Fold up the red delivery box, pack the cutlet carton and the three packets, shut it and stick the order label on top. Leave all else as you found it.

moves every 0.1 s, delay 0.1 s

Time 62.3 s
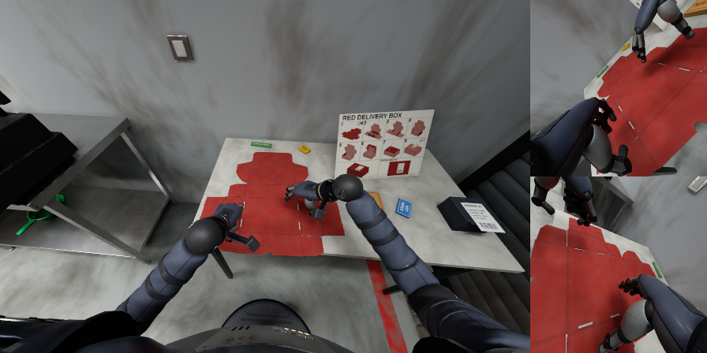C549 R529639338501600501423500564096t515489623i521604625m504605625r488605622l472603603e593619262 L476638317495599509475507403028t516483608i516424608m506456574r490460566l479461560e415629247

R471518523499470500500 L521516486501500503500t500500499i501503500
R471517522499471500500 L521517486501500502500t500497500i501505499m500500498r500500498l500499499
R472517522499471499500 L522517486501501502500t500499500i500501500m500501500r500500499l500499500
R479520516500478500500 L522516485501501503500t500499500i499499500m500500501r500500501
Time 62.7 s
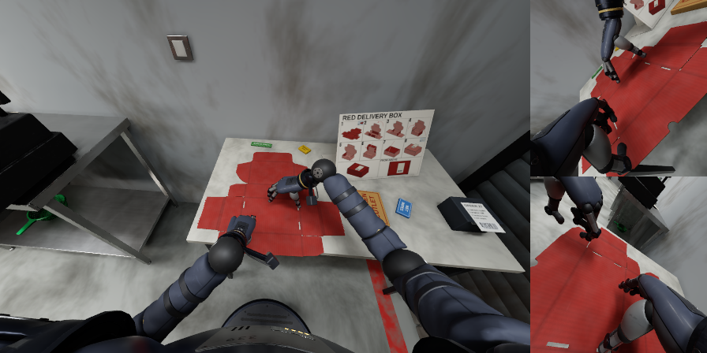C549 R517647348502600499403502524096t515489623i521604625m504605625r488605622l472603603e583615279 L486645311491599511475508404024t516481606i517428607m506456573r490460565l479461559e422631241

R491523507 L521516486501500503500m500500501r500500501l500500501
R499522501501498500500 L522516486501500502500i500499500
R501516499 L523516485501500502500
R501510499 L516512489501500502500
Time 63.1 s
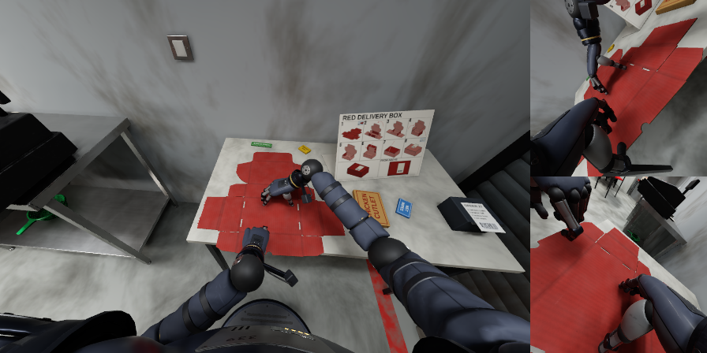C549 R513656352502600500400502509096t515489623i521604625m504604625r487605622l472603603e575613285 L495653305487598512474508404024t516481606i516426607m506456574r490460566l479461560e428632237

R501509499
Rm500500501 L500501500
hold
hold
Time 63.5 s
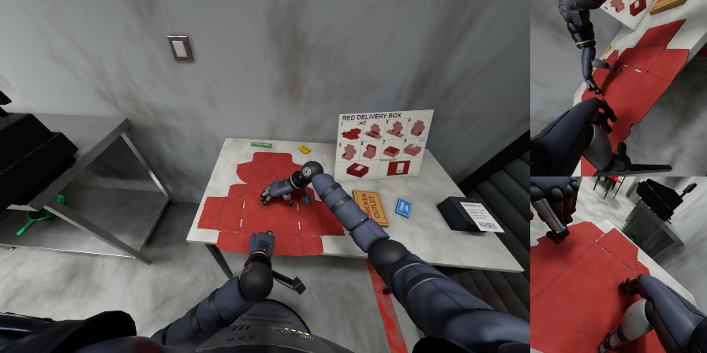C549 R512656352499600501400499509096t515489623i521604625m504604624r487605622l472603603e575613285 L498655303485598513474509404024t516481606i516426607m506456574r490460566l479461560e431633235

hold
hold
Rm500501502 L499501502
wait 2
L500500502
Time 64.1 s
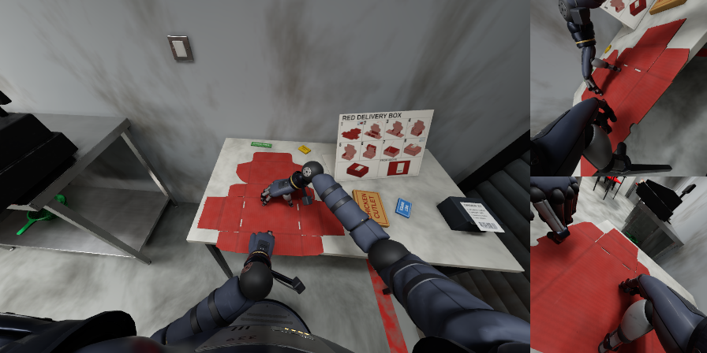C549 R512656352499600502400499509096t515489623i521604625m504604625r487605622l472603603e575613285 L498655303485598513474509404024t516481606i516426607m506456574r490460566l479461560e431633236

Rm499502501
hold
R501510499 L498507502505500499500
R501512499 L497516503512500497500
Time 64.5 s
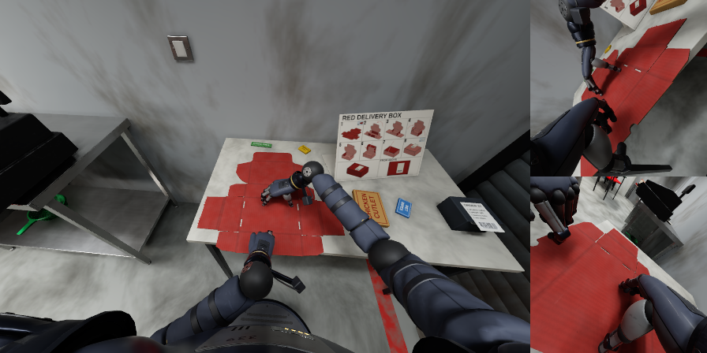C549 R512656352499600502400499509096t515489624i521604625m504604625r487605622l472603603e575613285 L498655304486598514474510404024t516481606i516426607m506456574r490460566l479461560e431633236

R501516499m499503501 L497520504516500495500e475494489
R501521499 L498516507517500495500e479494492
R501523499 L499510511516500495500
L500504515514500496500
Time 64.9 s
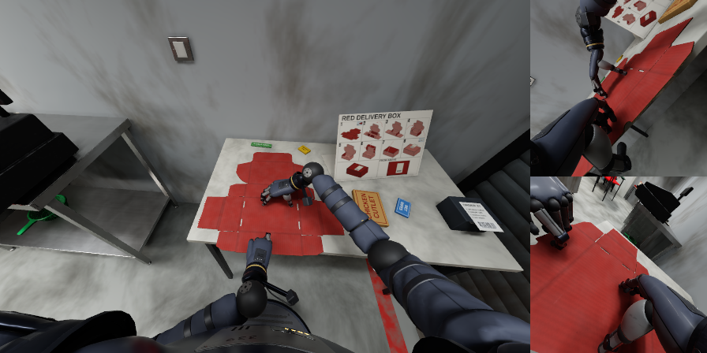C549 R512657353497600503400497509096t515488623i521604625m505603624r488605622l472603603e575614285 L497662307492592537475534409024t516481606i516426607m506456574r490460566l479461560e422631233

Rt500503501m498505502 L500500516509500498500
L500497515501500499500
Rt500504501m498506502 L500493512493500501500
Rm497507502 L500488509488500503500
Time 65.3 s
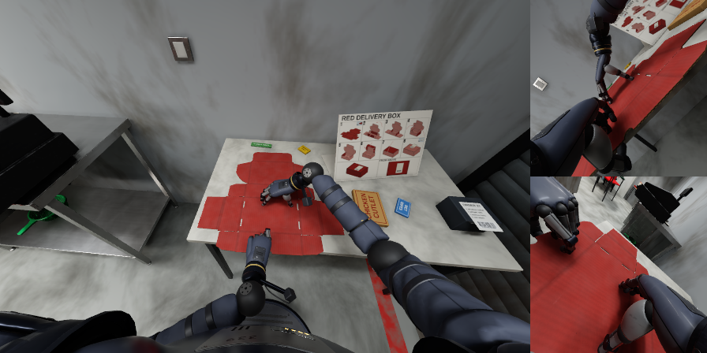C549 R512657353497600503400497509096t515487623i521604625m505602624r488605622l472603603e575614285 L497661313494589545476542413025t516481607i516426607m506456574r490460566l479461560e421630233

Rt500505501 L500483509489500503500
Rt500505502 L500477511
Rt500506502m497508502 L501474517496500501500t500498499
L501475524493500502500e516504528
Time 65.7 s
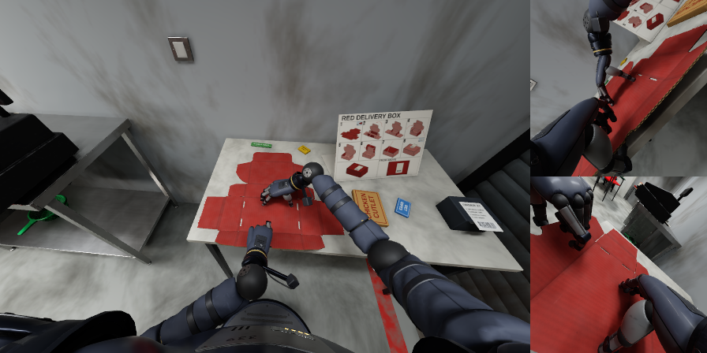C549 R512657353497600503400497509096t515488623i521604625m505603625r487605622l472603603e575614286 L497653315491593534475531408026t517482607i516426607m506456574r490460566l479461560e425632238

Rt500506502 L500479529493500501500t499497498
Rm497508502 L497484533e507500532
Rt500506502m497509502 L491490535t499497498e497497531
L483497536e490495525
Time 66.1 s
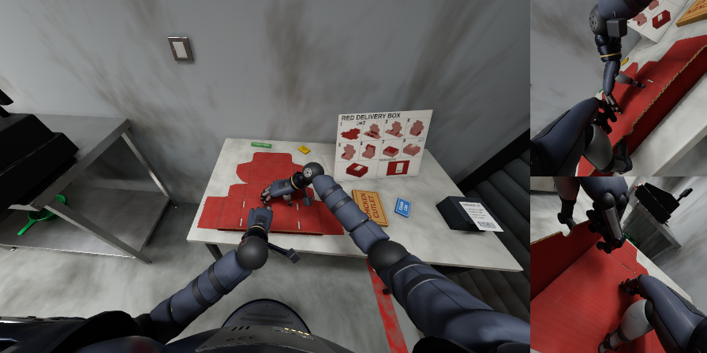C549 R512657354497600503400496509096t515490624i521604625m504604626r488605622l472603603e575614286 L497645326490595528475525407025t517481607i516426607m506456574r490460566l479461560e430633250

L477504534e485494517
R503523497t503502501m500502500 L474508531
Rt504499500m501500501 L477511526
R506523496496500496500t505498500m502498501 L482513522
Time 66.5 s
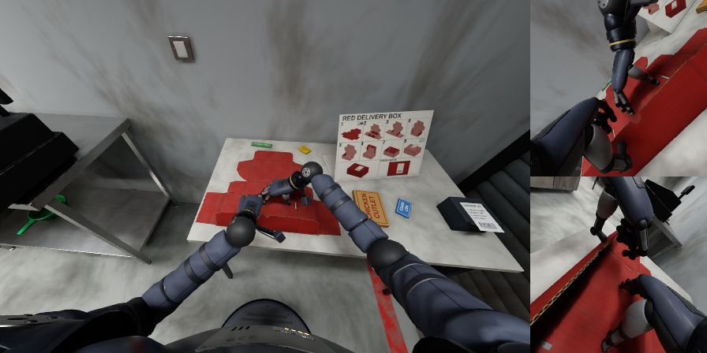C549 R512657354499600504400498510096t511494625i521604625m499614625r487605622l472603603e575614286 L488646338490595528475525406024t518480606i516426607m506456574r490460566l479461560e425630257

Rt506497500m503495502 L488515516
Rt507496499m504493501 L494516510
Rt508496499m504491502 L498514505
Rt508496499m505489502 L499512502
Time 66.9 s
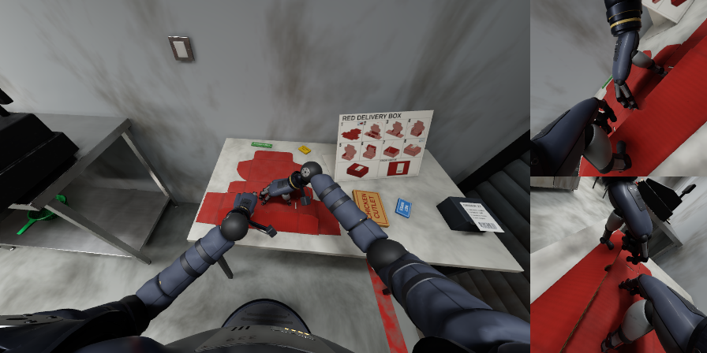C549 R512657354499600503400499510096t512493624i521604625m499613624r487605622l472603603e575614286 L485651342490595528475525407022t517479605i516426607m506456574r490460566l479461560e421629258

R507522495t509496499m505487502 L499510502t500501501
Rt509496499m506485502 L499509502499500501500t500502501
Rt510496499m506483502 Lt501503502
Rm506483503 Lt501504502
